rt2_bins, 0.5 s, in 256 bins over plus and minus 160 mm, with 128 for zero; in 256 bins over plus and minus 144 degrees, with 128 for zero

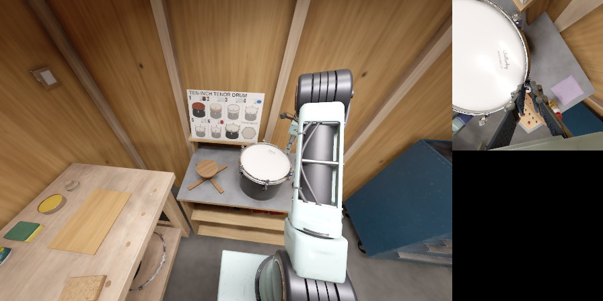R 612 -128 239, 0 0 -100, 92 -40 0, 15. Base. Camera 0 144 809, 70 7 -71, 11 -99 0

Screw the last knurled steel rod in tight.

0 128 128 128 128 128 78 240 128 128 128
